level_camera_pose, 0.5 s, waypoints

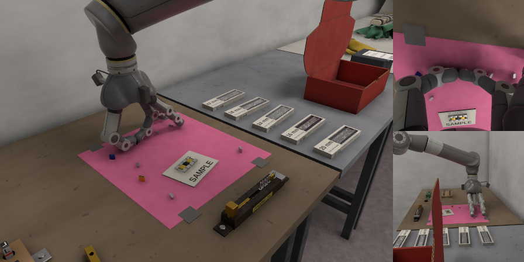R -141 374 609, 4 100 4, 63 -6 78, 0, tips 0 -13 157, 30 120 161, 0 9 158, -30 119 161. Base. Camera 379, 0 49 87, 100 0 0
R465594402504600504563494578000t500500500i500500500m500500500r500500500 B500500500

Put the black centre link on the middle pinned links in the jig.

R465589402t500512493i500485510m500481488r500485510
